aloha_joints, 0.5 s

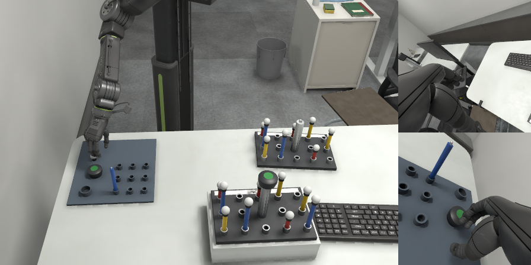R joints -57 5 51 92 20 -32 50, -53 -584 60, 1 0 -100, 4 -100 0, 33, tips 13 17 104, 20 62 105, 6 62 105, -8 34 56, -18 33 50. L joints 124 3 -99 70 90 -81 67, 564 -67 613, 0 0 -100, -100 0 0, 81, tips 13 10 103, 18 -89 104, 3 -90 105, -11 -90 102, -24 -88 86. Torso joints 862. Base. Camera 677 -1301 957, -35 68 -64, 89 46 1
[2.167, 0.059, -1.721, 1.222, 1.578, -1.412, 1.166, 1.00, 0.013, 0.010, 0.103, 0.018, -0.089, 0.104, 0.003, -0.090, 0.105, -0.011, -0.090, 0.102, -0.024, -0.088, 0.086, -0.991, 0.093, 0.882, 1.600, 0.341, -0.550, 0.865, 0.41, 0.013, 0.017, 0.104, 0.020, 0.062, 0.105, 0.006, 0.062, 0.105, -0.008, 0.034, 0.056, -0.018, 0.033, 0.050, 0.862, 0.000, 0.000, 0.000]

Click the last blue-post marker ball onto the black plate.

[2.167, 0.059, -1.721, 1.223, 1.577, -1.412, 1.166, 1.00, 0.013, 0.010, 0.103, 0.018, -0.089, 0.104, 0.003, -0.090, 0.105, -0.011, -0.090, 0.102, -0.024, -0.088, 0.086, -0.962, 0.082, 0.925, 1.486, 0.340, -0.526, 0.889, 0.41, 0.013, 0.016, 0.104, 0.020, 0.062, 0.105, 0.006, 0.062, 0.105, -0.008, 0.033, 0.056, -0.018, 0.033, 0.049, 0.862, 0.000, 0.000, 0.000]
